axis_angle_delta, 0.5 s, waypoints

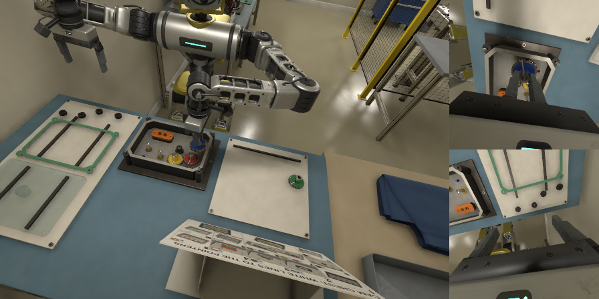R 282 -319 257, 0 -5 -100, -5 -100 5, 110. L 392 82 128, 0 0 -100, 100 -8 0, 20. Base. Camera 873 196 692, -63 -3 -77, -17 98 11

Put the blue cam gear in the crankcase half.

right position: 0.0 0.0 0.0; rotation: 0.50 -0.86 -0.10 0.1
left position: 0.4 -8.7 0.1; rotation: -0.01 0.00 -1.00 52.4; gripper: 1.4
base: 0.0 0.0 0.0
